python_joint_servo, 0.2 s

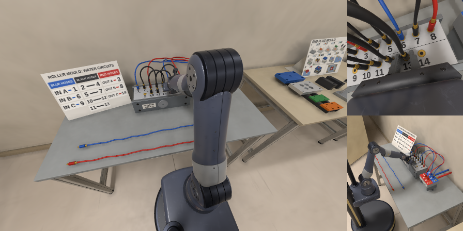R joints -4 31 90 -11 14 12, 654 31 930, 71 0 -70, 1 -100 0, 25. Torso joints 404. Base. Head -11 50. Camera 16 138 1425, 62 -13 -77, -20 -98 0
arm.servo_j([-0.068, 0.546, 1.565, -0.184, 0.246, 0.217])
arm.gripper.move(0.025)
torso.move(0.404)
base.move(0.000, 0.000, 0.000)
head.move(-0.199, 0.881)

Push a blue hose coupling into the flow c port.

arm.servo_j([-0.071, 0.480, 1.620, -0.183, 0.258, 0.217])
